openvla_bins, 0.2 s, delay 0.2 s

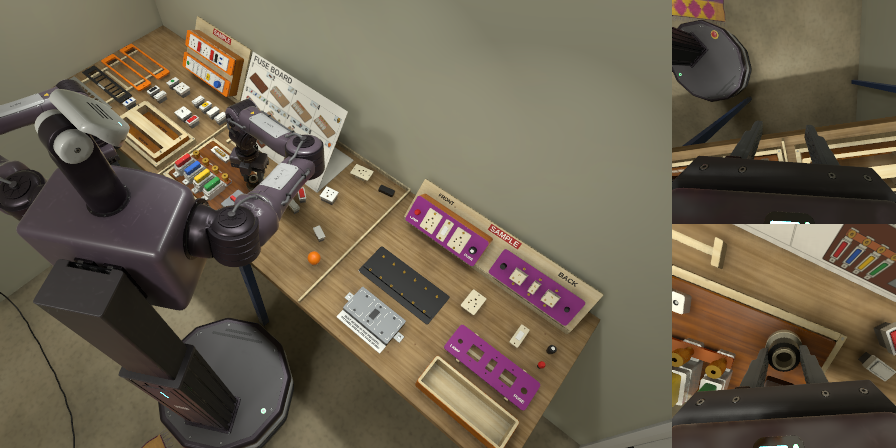R -272 -148 1531, -1 53 85, 97 22 -13, 42. L -691 -180 1457, 0 53 85, -56 -70 44, 58. Base. Camera 1270, 0 -53 -85

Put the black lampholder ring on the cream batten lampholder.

128 128 127 128 128 128 131 128 128 128 128 128 128 135 128 128 128
